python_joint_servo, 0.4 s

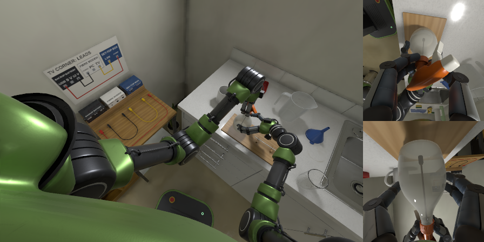R joints 10 4 100 47 -53 -161, 607 -131 87, 25 83 -50, -96 29 0, 83, tips 0 -52 145, 12 49 146, -12 46 147. L joints -30 34 90 2 -82 -164, 613 -119 176, -6 -21 -98, 95 -31 1, 17, tips 0 17 144, 12 -15 145, -12 -20 146. Torso joints 692. Base. Camera 99 24 772, 48 20 -85, 37 -93 0
right.servo_j([0.181, 0.073, 1.748, 0.815, -0.926, -2.802])
right.gripper.move(0.083)
right.move_thumb(0.000, -0.052, 0.145)
right.move_index(0.012, 0.049, 0.146)
right.move_middle(-0.012, 0.046, 0.147)
left.servo_j([-0.518, 0.595, 1.570, 0.031, -1.428, -2.855])
left.gripper.move(0.017)
left.move_thumb(0.000, 0.017, 0.144)
left.move_index(0.012, -0.015, 0.145)
left.move_middle(-0.012, -0.020, 0.146)
torso.move(0.692)
base.move(0.000, 0.000, 0.000)

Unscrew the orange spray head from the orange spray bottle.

right.servo_j([0.039, -0.087, 1.922, 0.229, -0.679, -2.166])
right.gripper.move(0.066)
right.move_thumb(0.000, -0.030, 0.144)
right.move_index(0.012, 0.032, 0.145)
right.move_middle(-0.012, 0.032, 0.146)
left.servo_j([-0.592, 0.585, 1.594, -0.324, -1.519, -2.419])
left.gripper.move(0.002)
left.move_thumb(0.000, -0.017, 0.124)
left.move_index(0.012, 0.011, 0.132)
left.move_middle(-0.012, 0.017, 0.125)
